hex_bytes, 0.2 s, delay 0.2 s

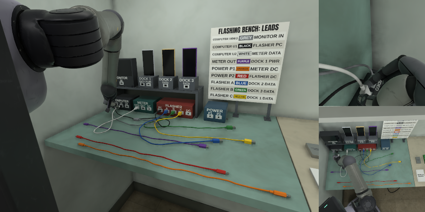R -257 317 931, 39 73 57, -84 3 54, 4, tips 10 26 104, 13 48 105, 6 38 53, -8 37 47. Base. Camera 362, -2 33 95, 100 5 0

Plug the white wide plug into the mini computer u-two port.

98888678A7948047A3FFF800800800800800800800800800800800800800800800
